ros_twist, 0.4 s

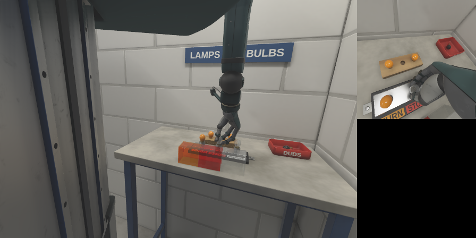R 311 383 939, -45 18 -88, 89 14 -43, 14, tips 8 33 123, 24 59 126, 6 65 124. Base. Camera 39 -190 1164, 17 96 -23, 99 -17 3

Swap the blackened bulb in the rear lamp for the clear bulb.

twist: {linear: {x: 0.019, y: -0.012, z: 0.036}, angular: {x: 0.00, y: -0.02, z: -0.05}}
gripper: {position: 0.019}
thumb: {thumb_x: -0.040, thumb_y: -0.086, thumb_z: 0.035}
index: {index_x: 0.010, index_y: 0.050, index_z: 0.018}
middle: {middle_x: 0.001, middle_y: 0.045, middle_z: 0.015}
cmd_vel: {linear: {x: 0.000, y: 0.000}, angular: {z: 0.000}}
